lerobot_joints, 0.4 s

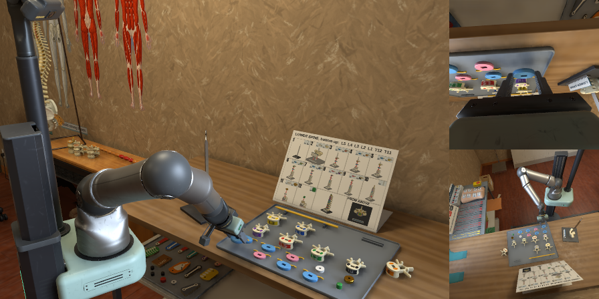R joints 85 62 67 143 47 -26 -116, 442 -82 45, 57 23 -79, -38 93 0, 45. Torso joints 477. Base. Camera -198 -1058 754, 49 81 -33, 85 -52 -1
{"j1.pos": 85.3, "j2.pos": 62.3, "j3.pos": 66.5, "j4.pos": 142.8, "j5.pos": 46.8, "j6.pos": -26.3, "j7.pos": -116.0, "grip.pos": 41, "t1.pos": 476.6, "forward.pos": 0.0, "left.pos": 0.0, "turn_left.pos": 0.0}

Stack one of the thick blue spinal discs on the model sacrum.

{"j1.pos": 82.9, "j2.pos": 39.4, "j3.pos": 67.2, "j4.pos": 141.7, "j5.pos": 67.0, "j6.pos": -4.5, "j7.pos": -127.0, "grip.pos": 35, "t1.pos": 476.1, "forward.pos": 0.1, "left.pos": -0.2, "turn_left.pos": 0.0}
